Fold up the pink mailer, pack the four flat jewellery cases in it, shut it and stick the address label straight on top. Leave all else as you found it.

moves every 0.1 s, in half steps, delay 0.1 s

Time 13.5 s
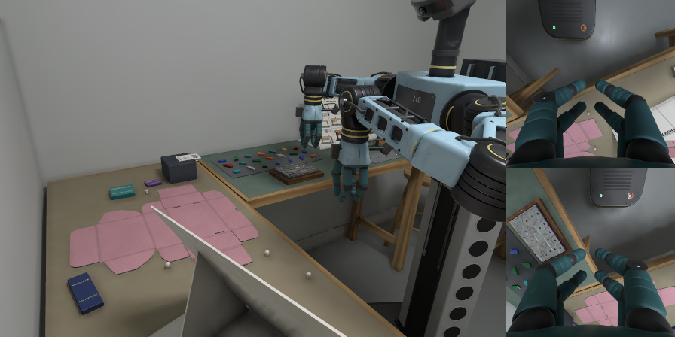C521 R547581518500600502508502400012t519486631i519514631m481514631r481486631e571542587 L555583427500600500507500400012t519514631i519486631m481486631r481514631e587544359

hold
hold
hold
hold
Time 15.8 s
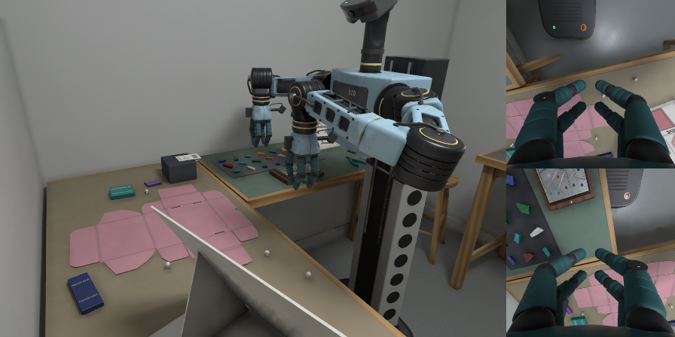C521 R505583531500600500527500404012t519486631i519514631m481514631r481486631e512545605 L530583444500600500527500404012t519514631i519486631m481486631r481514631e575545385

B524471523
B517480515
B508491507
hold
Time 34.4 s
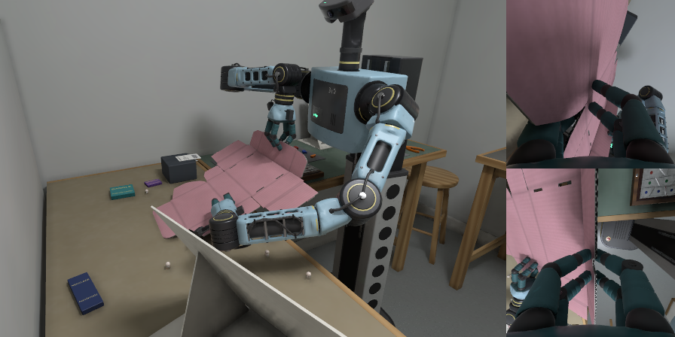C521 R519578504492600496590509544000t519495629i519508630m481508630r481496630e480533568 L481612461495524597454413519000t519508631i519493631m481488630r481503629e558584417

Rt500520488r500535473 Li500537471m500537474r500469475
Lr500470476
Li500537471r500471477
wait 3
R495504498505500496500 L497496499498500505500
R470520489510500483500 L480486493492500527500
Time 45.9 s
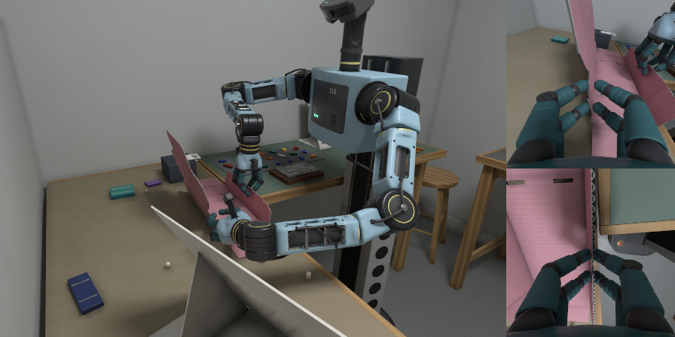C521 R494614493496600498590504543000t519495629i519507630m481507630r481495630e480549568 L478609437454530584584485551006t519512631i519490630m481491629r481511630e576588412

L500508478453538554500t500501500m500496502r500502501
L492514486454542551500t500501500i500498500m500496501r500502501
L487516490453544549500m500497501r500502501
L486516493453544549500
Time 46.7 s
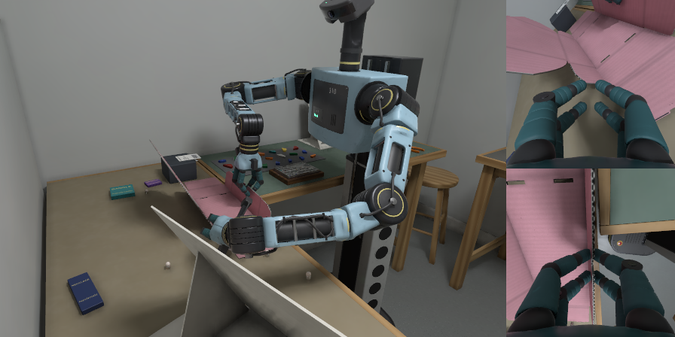C521 R494614493496600498590504543000t519495629i519507630m481507630r481495630e480549568 L477614430467551579582557497011t519514631i519487631m481487631r481514631e568583411

L487514494453544549500
L487514494453544549500
L487516494455544548500e493488494
L489516494457542548500
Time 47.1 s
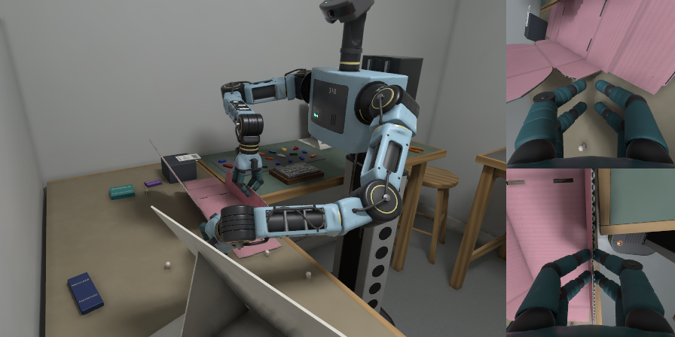C521 R494614493496600498590504543000t519495629i519507630m481507630r481495630e480549568 L475617429471563572557572460011t519514631i519487631m481487631r481514631e565582411

L491510495469530534500
hold
hold
hold
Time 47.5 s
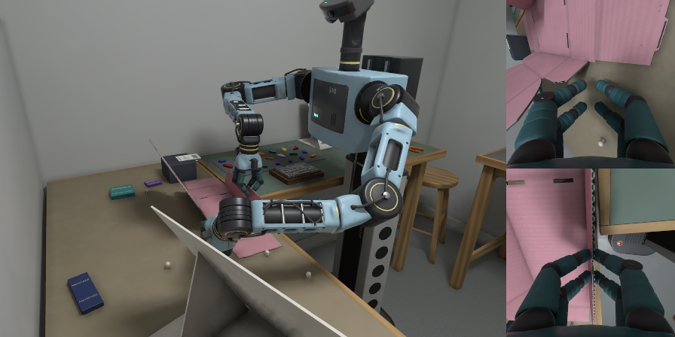C521 R494614493496600498590504543000t519495629i519507630m481507630r481495630e480549568 L473619428469570564531571437011t519514631i519487631m481487631r481514631e565580410

hold
hold
hold
L499502498
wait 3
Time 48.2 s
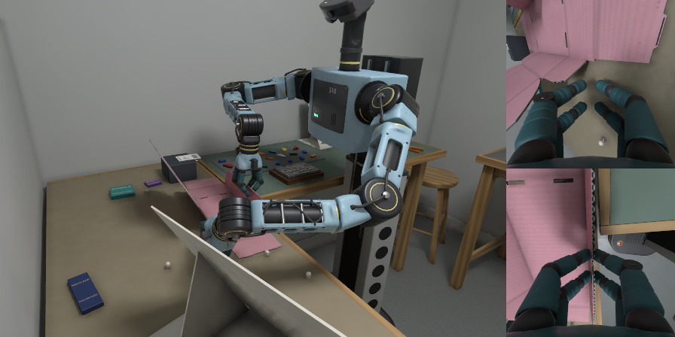C521 R494614493496600498590504543000t519495629i519507630m481507630r481495630e480549568 L473619428469571564531571437011t519514631i519487631m481487631r481514631e565580410

R499514498 L476508525
R497514497 L457514550500496500500
R494514496 L476514564500492500500
R493514494 L517508558500488500500
L557504555500480500500
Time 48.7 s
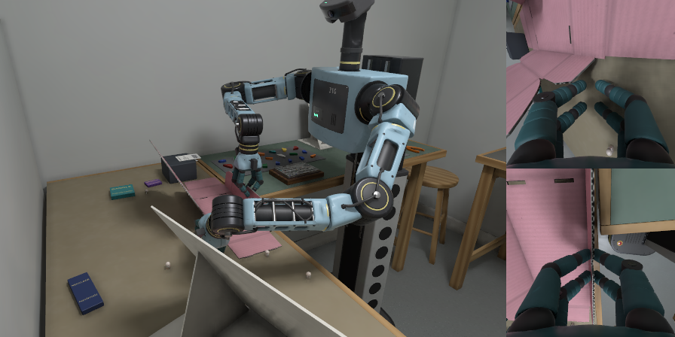C521 R494614493497600498590504543000t519495629i519507630m481507630r481495630e480549568 L468621434468571563532571437011t519514631i519487631m481487631r481514631e561582413

L571502558500474500500i500499501
L564500567500472500500
L555500577502476499500
L543498584503484501500
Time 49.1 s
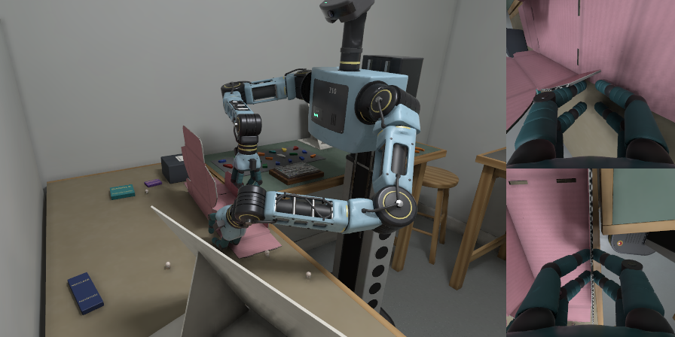C521 R493614493497600498590504543000t519495629i519507630m481507630r481495630e480549568 L478621443460571558540570441011t519514631i519487631m481487631r481514631e576586411

L533500586i500498500
L508500583
L481500577i500498501
L457500558i500498501
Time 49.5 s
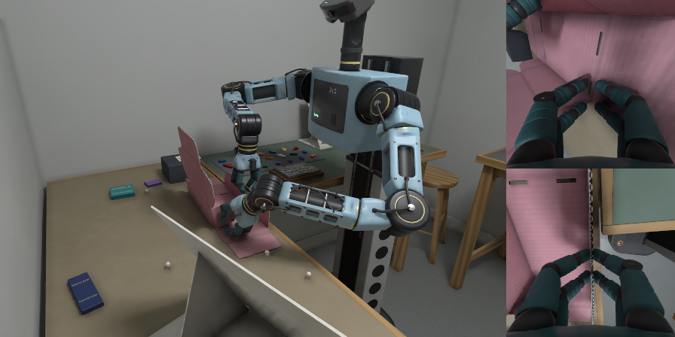C521 R493614493497600498590504543000t519495629i519507630m481507630r481495630e480549568 L483621455456571555544571445011t519514631i519487631m481487631r481514631e582589412

R499516498 L447500541i500499500m500497501
L460500523i500501499
L484498504500502500500
L534496467500518500500i500501500m500497501
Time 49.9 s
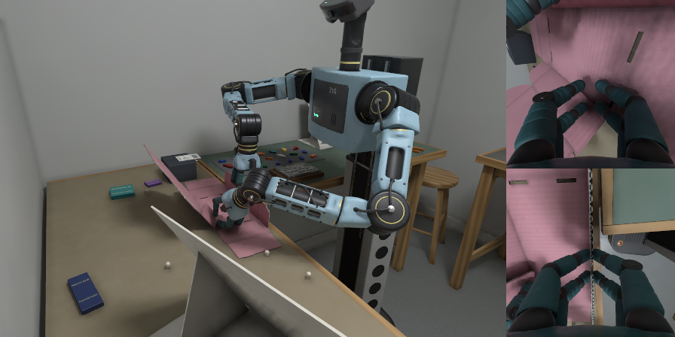C521 R493614493497600498590504543000t519495629i519507630m481507630r481495630e480549568 L476621465456571556544571445013t519514631i519485631m481488630r481514631e574591417

L578494432500534500500m500497501
L611488407500536500500m500498501
L625482404500528500500
L634480420500516500500m500501500
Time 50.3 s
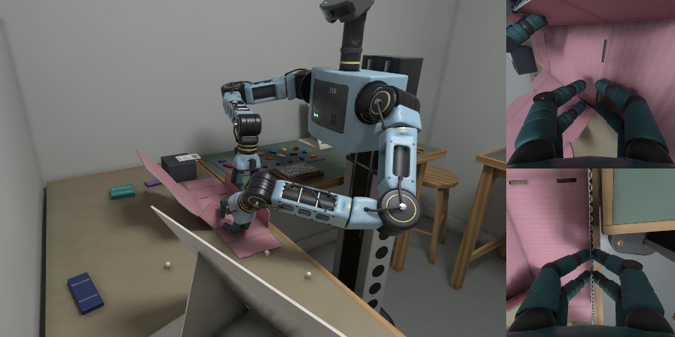C521 R493614493497600498590504543000t519495629i519507630m481507630r481495630e480549568 L485620457464571561536571439012t519514631i519486631m481485631r481514631e581587411

L640482446
L644488489
L638494533
L598510571501504497500
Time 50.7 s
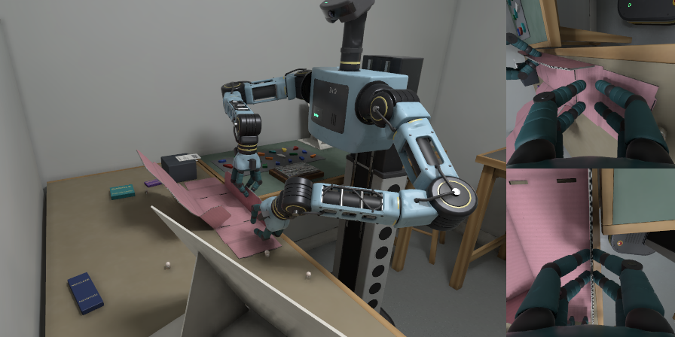C521 R493614493497600498590504543000t519495629i519507630m481507630r481495630e480549568 L508617447467571562532571437012t519514631i519486631m481485631r481514631e602575402

L546524587
L486526566
L444520533
L420510511
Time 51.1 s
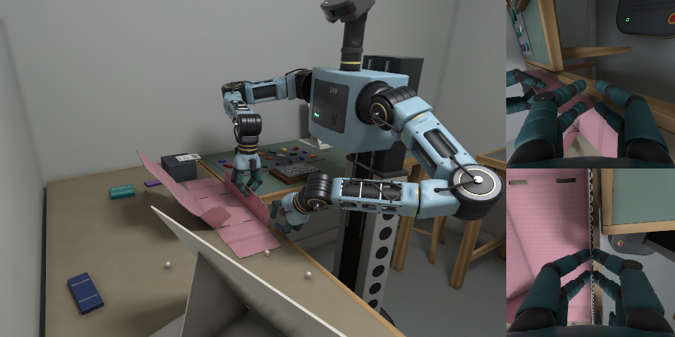C521 R493614493497600498590504543000t519495629i519507630m481507630r481495630e480549568 L519620459468571563532571437012t519514631i519486631m481485631r481514631e609571402

L412504506
L409500511
L410498517
L415498530
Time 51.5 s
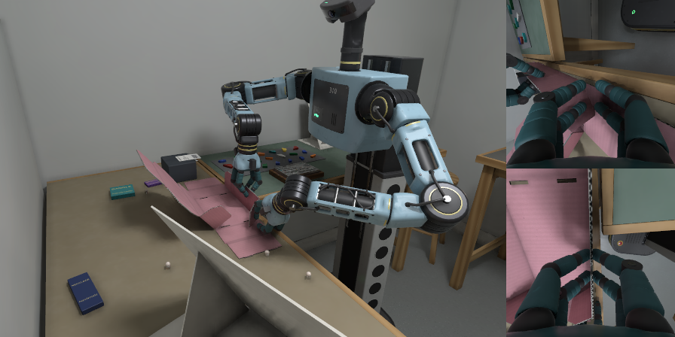C521 R493614493497600498590504543000t519495629i519507630m481507630r481495630e480549568 L506621461469571563532571437012t519514631i519486631m481487631r481514631e596582407

L425500543m500499500
L451500554
L475500560i500496501
L495500545i500495501
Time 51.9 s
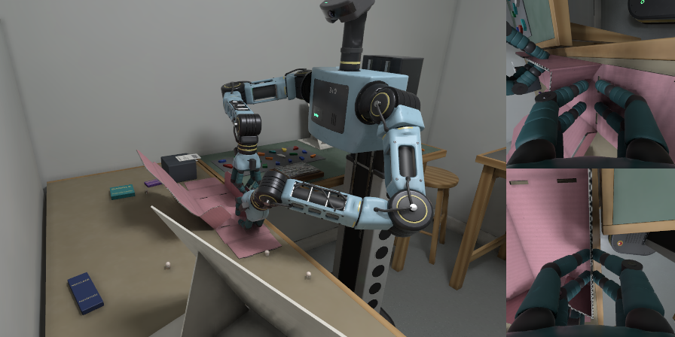C521 R493614493497600498590504543000t519495629i519507630m481507630r481495630e480549568 L492621467469571564532571437008t519514631i519490630m481486631r481514631e583588412

L502500521i500495501
L512500482i500496501
L522498452i500497501
L531498432i500498501
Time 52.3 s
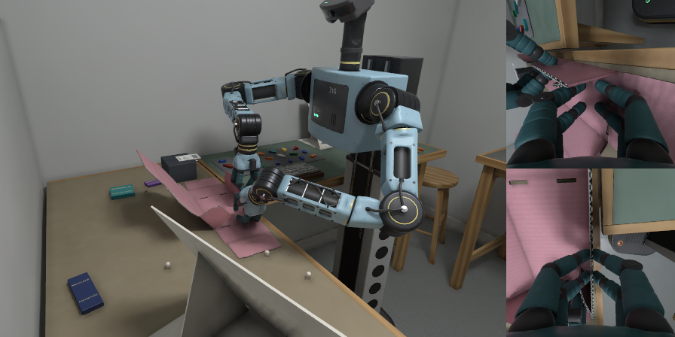C521 R493614493497600498590504543000t519495629i519507630m481507630r481495630e480549568 L492621472469571563532571437012t519514631i519485631m481486631r481514631e582590414

L531496427i500499501
L522498448
L510500472i500501500
Li500502499
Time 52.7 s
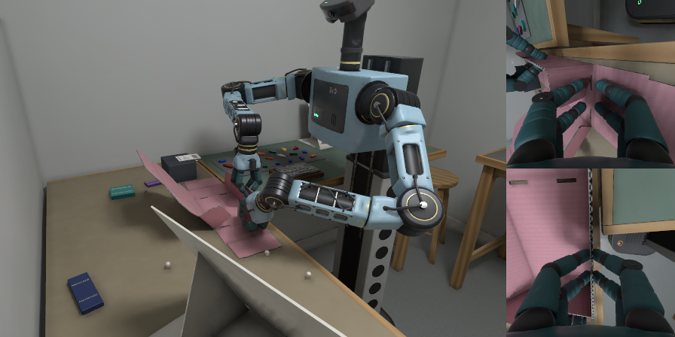C521 R493614493497600498590504543000t519495629i519507630m481507630r481495630e480549568 L497621461468571563532571437014t519514631i519483632m481486631r481514631e588585409

hold
hold
L488458503484500492500t500507500i500495500m500494500r500507500
L478422505465502482500t500511500i500490500m500489500r500511500
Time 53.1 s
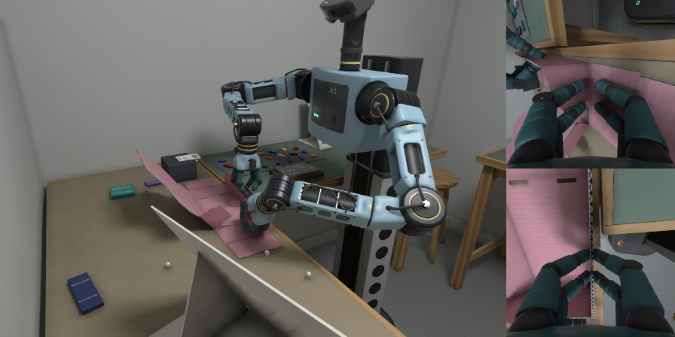C521 R493614493497600498590504543000t519495629i519507630m481507630r481495630e480549568 L497621460468571563532571437013t519514631i519485631m481486631r481514631e589585408

L471410508446500474500r500510500
L470426510439500471500
L470448512436500470500i500495500
L471462514438500469500i500498500
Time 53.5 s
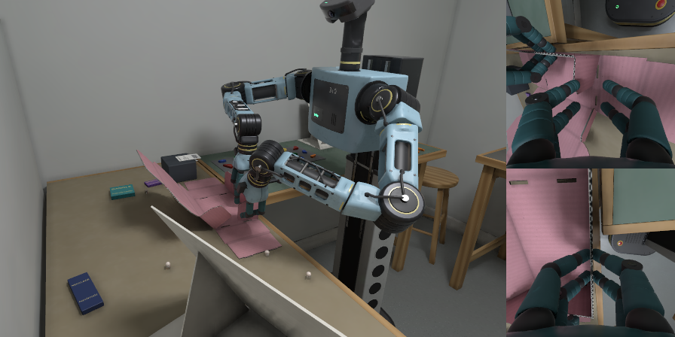C521 R493614493497600498590504543000t519495629i519507630m481507630r481495630e480549568 L493609460478587544539549422032t519524631i519477631m481476631r481524631e573581407

L474470515438500469500e361450545
L476474514440500470500e374436545
L482480509455500479500e411444532
hold
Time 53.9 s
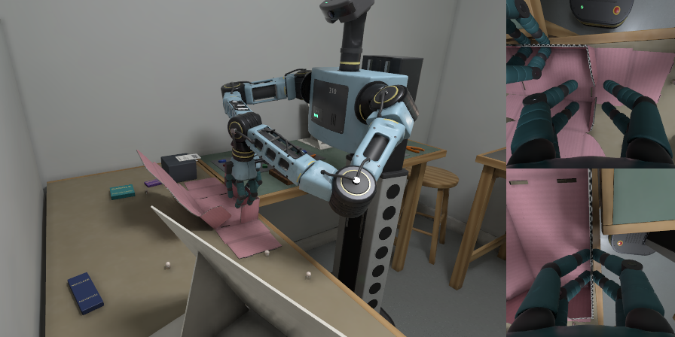C521 R493614493497600498590504543000t519495629i519507630m481507630r481495630e480549568 L489604462496599511544512411034t519525631i519475631m481475631r481525631e550574414

hold
hold
hold
hold
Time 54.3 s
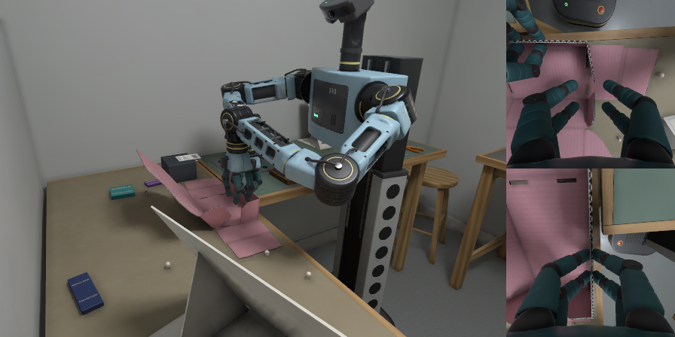C521 R493614493497600498590504543000t519495629i519507630m481507630r481495630e480549568 L488602462500600500545500411034t519525631i519475631m481475631r481525631e544570416

R499516498 L494520491e503494492
R497516497 L487542484e506490487
L487566484500502500500e511500489
L493574488e513512495
L498556494
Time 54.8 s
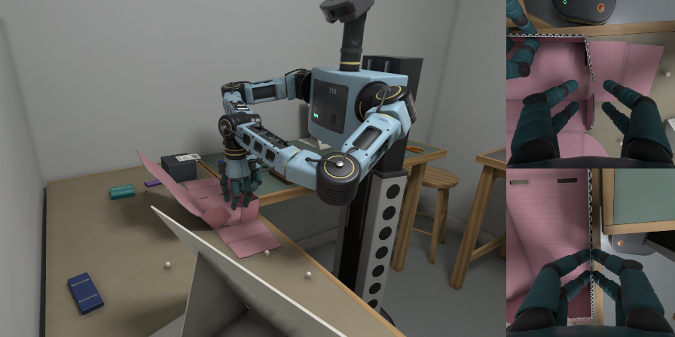C521 R493614492497600498590504543000t519495629i519507630m481507630r481495630e480549568 L487606461500600500545500411034t519525631i519475631m481475631r481525631e545569415

L501530497
hold
hold
hold
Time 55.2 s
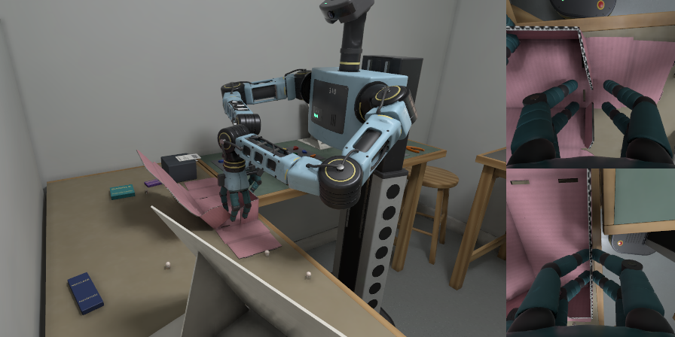C521 R493614492497600498590504543000t519495629i519507630m481507630r481495630e480549568 L486615460500600500544500410034t519525631i519475631m481475631r481525631e546571415

Lt500496500i500505500m500505500r500495500
hold
Lt500496500i500505500m500505500r500495500
Lt500496500i500505500m500505500r500495500
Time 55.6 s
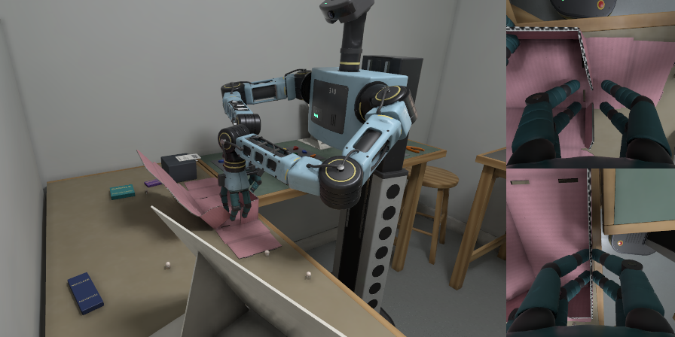C521 R493614492497600498590504543000t519495629i519507630m481507630r481495630e480549568 L486615460500600500544500410027t519521631i519478631m481479631r481521631e547571415

Lt500496500i500505500m500505500r500495500
Lt500496500i500505500m500505500r500495500
Lt500496500i500505500m500505500r500495500
Lt500496500i500505500m500505500r500495500
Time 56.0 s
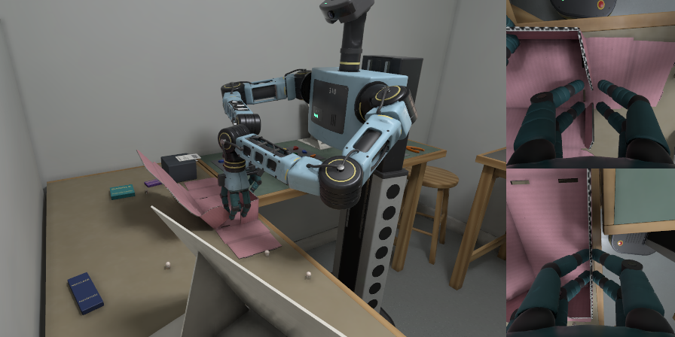C521 R493614492497600498590504543000t519495629i519507630m481507630r481495630e480549568 L486615460500600500544500410016t519517631i519484631m481484631r481516631e547571415

Lt500496500i500505500m500505500r500495500
Lt500496500i500505500m500505500r500495500
Lt500496500i500505500m500505500r500495500
Lt500496500i500505500m500505500r500495500
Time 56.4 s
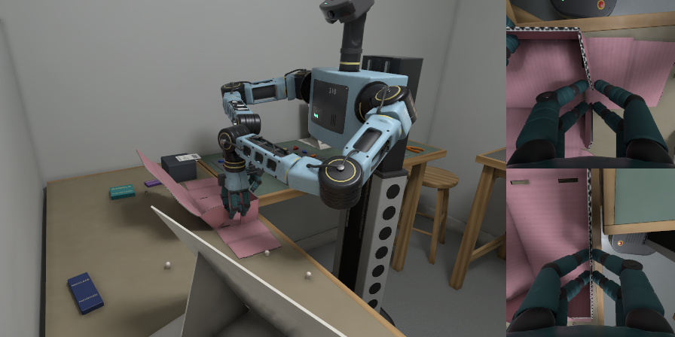C521 R493614492497600498590504543000t519495629i519507630m481507630r481495630e480549568 L486615460500600500544500410006t519512631i519490631m481490631r481510631e547571415

Lt500496500i500505500m500505500r500495500
Lt500499500i500502500m500501500r500499500
L500502500t500497498i500506497m500507496r500493496
Lt500493496i500512494m500513493r500486493
Lt500490495i500515492m500517491r500483491
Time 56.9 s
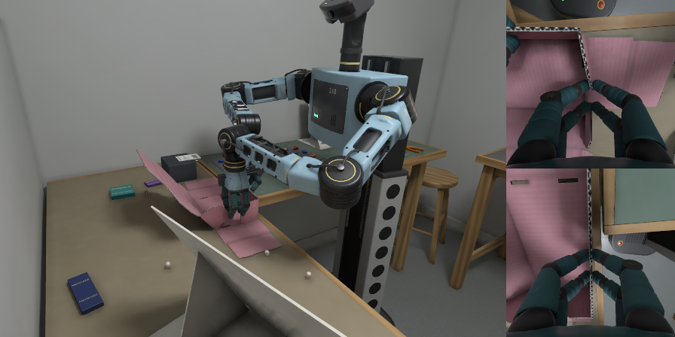C521 R493614492497600498590504543000t519495629i519507630m481507630r481495630e480549568 L486615460500600500544500410000t519509631i519493631m481493631r481508631e547571415

Lm500516492
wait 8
L502502499
L506508504
L511516511
L515524516
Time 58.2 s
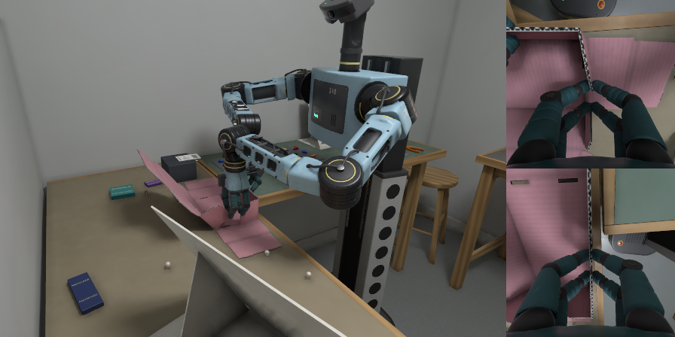C521 R493614492497600498590504543000t519495629i519507630m481507630r481495630e480549568 L486615461500600500544500410000t519508630i519494630m481493631r481507631e547571415

L518532519
L518536517
L515538516
L512540513
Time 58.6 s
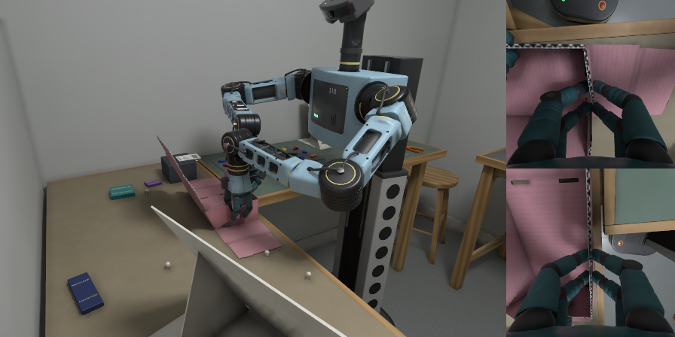C521 R492614492497600498590504543000t519494629i519506629m481507629r481495630e480549568 L488619463500600500544500410000t519508630i519495630m481493631r481507631e547573415

L509540511
L506538509
L504534505
L503526501t500491497i500511495
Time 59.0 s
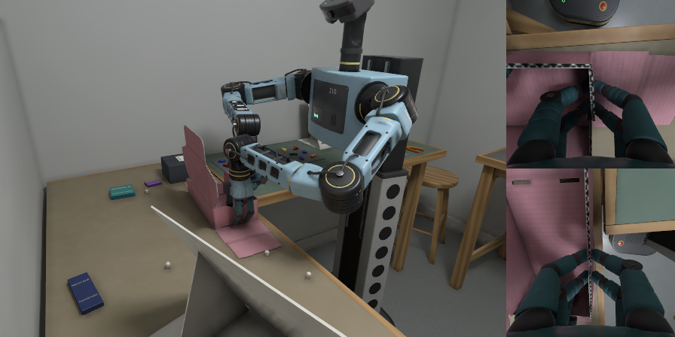C521 R492614492496600498590504543000t519494629i519506629m481506629r481494631e480549568 L489623464500600500544500410000t519509630i519495629m481493631r481507631e548575416

hold
Lt500491496i500513494
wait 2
R503504501 L500506500
R500494500 L500494500
R500478500 L500478500
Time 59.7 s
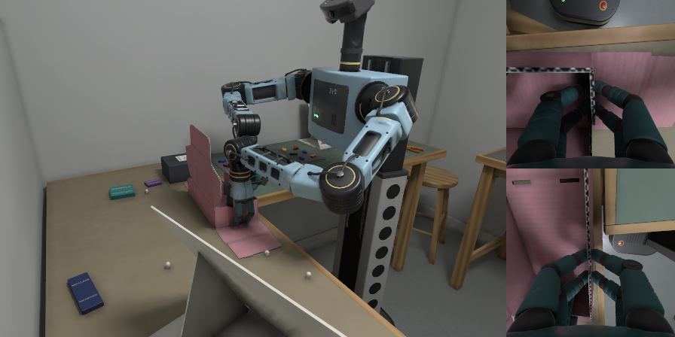C521 R492614492496600498590504543000t519494629i519506629m481506629r481494631e480549568 L490624465500600500544500410000t519509630i519495629m481493631r481507631e548575416

R503462501 L500462500
R503450501 L503450501
R503448503 L503450503
R503464501 L503464501
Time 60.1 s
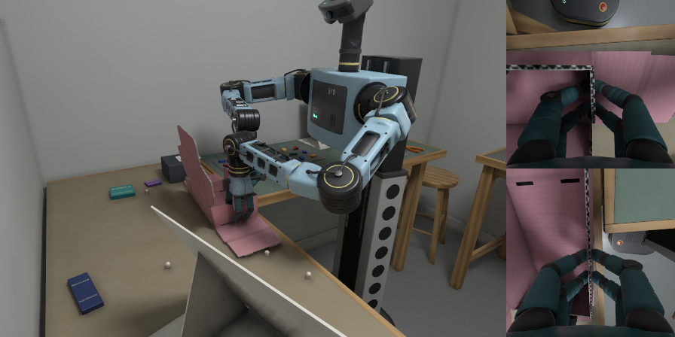C521 R492609492497600498590504543000t519494629i519506629m481506629r481494631e480547568 L489619465500600500544500410000t519509630i519495630m481493631r481507631e547574416

hold
hold
hold
hold
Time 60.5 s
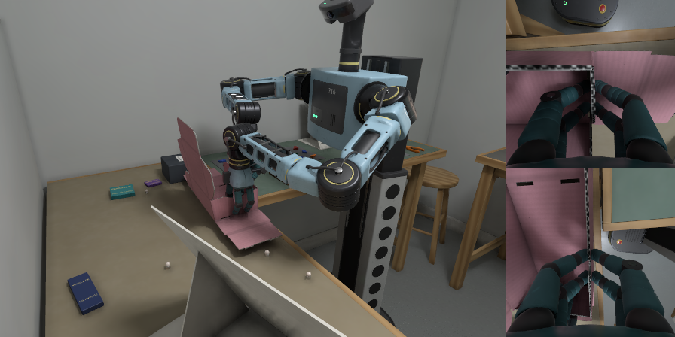C521 R492604492497600498590504544000t519494629i519506629m481506629r481494631e480545568 L489615465500600500544500410000t519509630i519495630m481493631r481507631e547572415

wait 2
B501500500
B508504503
B520510508
B532517513
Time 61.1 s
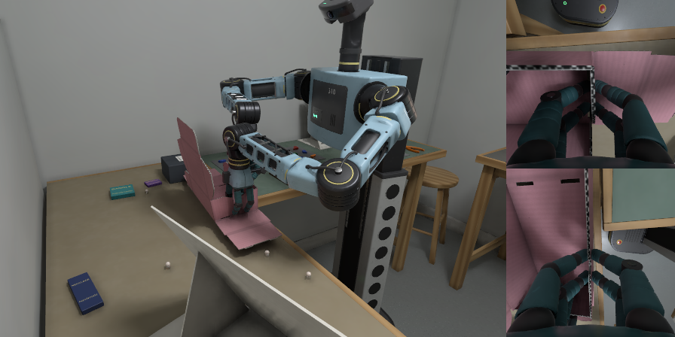C521 R492604491496600498590504544000t519494629i519506629m481506629r481494631e479545567 L489614464500600500544500410000t519509630i519495630m481493631r481507631e546572415

B539520515
B538519515
B529515512
B515508506
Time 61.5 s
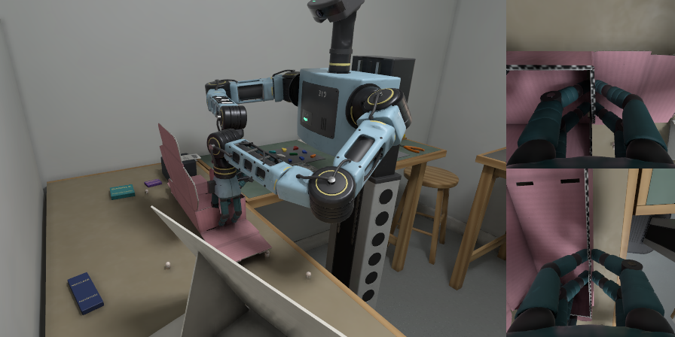C521 R481605475497600499588503547000t519494629i519506629m481506629r481494631e466545551 L479615447501600501548500412000t519509630i519495630m481493631r481507631e539572402

L511492511
hold
hold
hold
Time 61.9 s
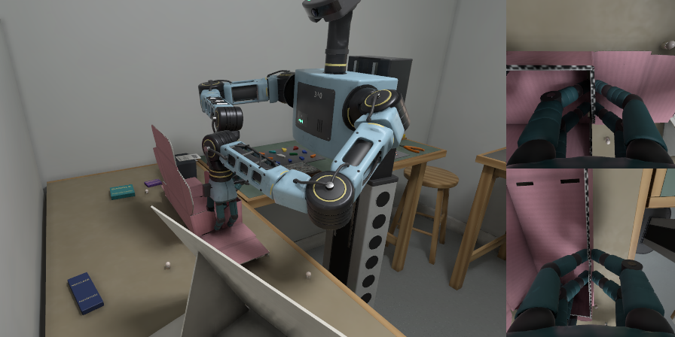C521 R480604472496600498588504548000t519494629i519506629m481507629r481494631e463545547 L479614444500600500549500413000t519509630i519495630m481493631r481507631e538572398

hold
hold
R503498503500500500500
hold
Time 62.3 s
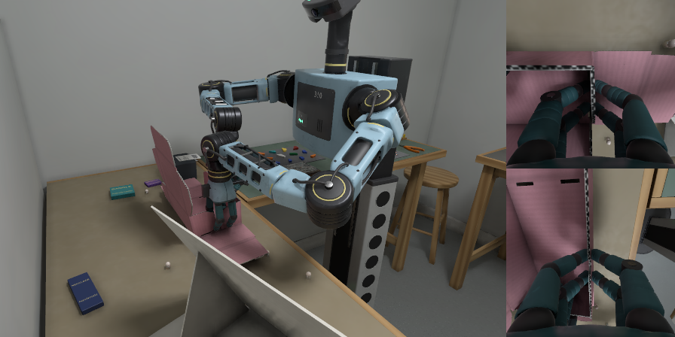C521 R479605471497600498588504548000t519494629i519506629m481506629r481494631e463545547 L478615444500600500549500413000t519509630i519495630m481493631r481507631e538572398

hold
hold
R506508493500502500500 L504508494500502500500
R511516489500504500500 L508516488500504500500
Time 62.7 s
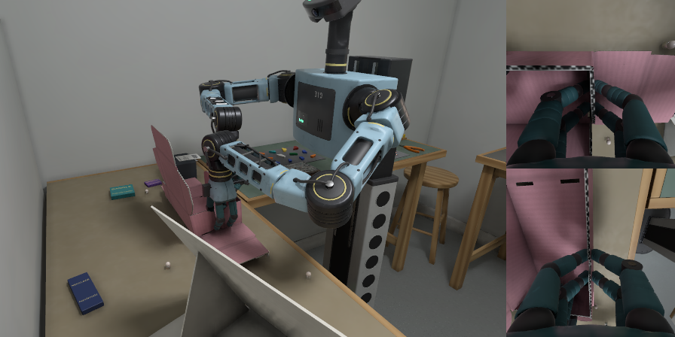C521 R479605471497600498588503548000t519494629i519506629m481506629r481494631e463545547 L478615444500600500549500413000t519509630i519495630m481493631r481507631e538572398

R515524483501506502500 L510524483498506501500
R517526482501506502500 L510524483498506501500i501514493m501515493
R512526487 L506526489
R506524493 L504524494
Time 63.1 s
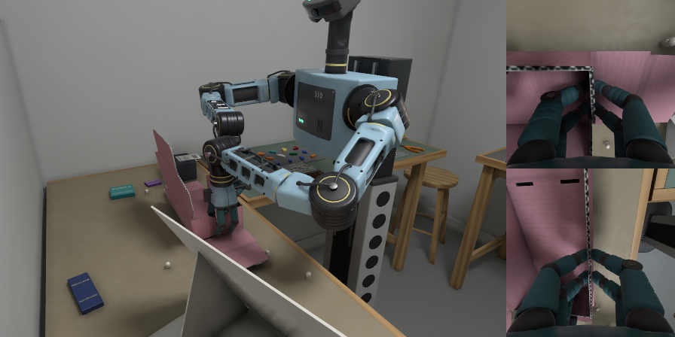C521 R481608469497600499589503546000t519494629i519506629m481507629r481494631e464547544 L479618442500600500546500411000t519509630i519495630m481493631r481507631e540573397

R502524499 L502524499500502500500
R501524502 L501522502
R501522502 L501522502
R503518501 L503518501
